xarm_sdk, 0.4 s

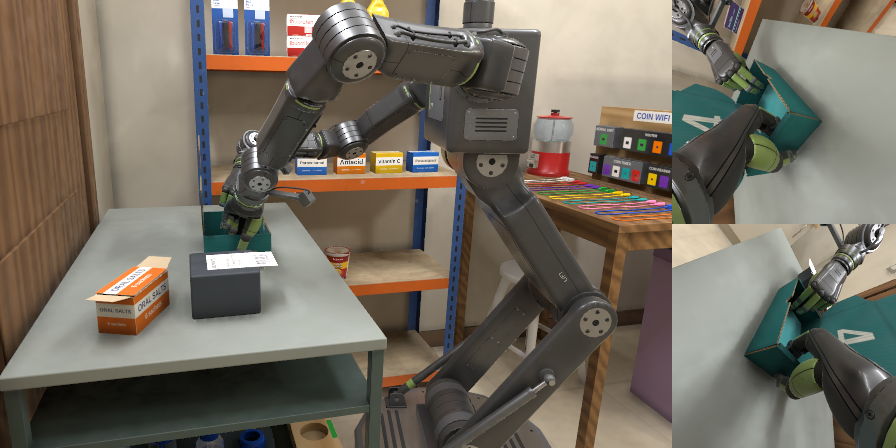R 562 -51 29, 31 14 -94, -18 98 8, 8, tips 14 35 123, 23 57 125, 6 58 124, -10 43 56, -22 42 51. L 521 151 26, 32 5 -95, -10 100 2, 8, tips 17 -33 125, 24 -57 125, 5 -55 124, -10 -43 56, -22 -41 51. Base. Camera 343 1208 372, -2 -97 -26, -100 2 2
right.set_servo_cartesian([562.1, -51.4, 28.9, 174.9, 19.1, -171.2])
right.set_gripper_position(70)
right.move_thumb(13.8, 34.7, 123.2)
right.move_index(23.5, 57.0, 124.5)
right.move_middle(5.8, 58.3, 124.4)
right.move_ring(-9.8, 43.1, 55.6)
right.move_little(-22.0, 41.8, 50.6)
left.set_servo_cartesian([521.1, 151.2, 25.6, 179.1, 18.9, -174.8])
left.set_gripper_position(72)
left.move_thumb(16.8, -32.8, 125.3)
left.move_index(23.7, -57.0, 124.9)
left.move_middle(4.6, -54.7, 124.3)
left.move_ring(-9.9, -43.4, 56.0)
left.move_little(-21.8, -41.3, 51.2)
base.move(0.0, 0.0, 0.0)

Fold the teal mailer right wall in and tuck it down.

right.set_servo_cartesian([561.9, -51.2, 26.8, 174.8, 19.0, -171.3])
right.set_gripper_position(308)
right.move_thumb(15.1, 21.6, 124.2)
right.move_index(23.5, 70.0, 124.5)
right.move_middle(5.9, 70.9, 125.3)
right.move_ring(-9.7, 40.5, 66.1)
right.move_little(-21.0, 39.2, 57.3)
left.set_servo_cartesian([520.9, 151.1, 25.3, 179.1, 18.9, -174.8])
left.set_gripper_position(303)
left.move_thumb(15.5, -21.9, 124.2)
left.move_index(23.6, -70.5, 125.8)
left.move_middle(5.6, -70.2, 125.2)
left.move_ring(-9.9, -42.1, 60.4)
left.move_little(-21.8, -40.2, 55.7)
base.move(0.0, -0.1, 0.0)
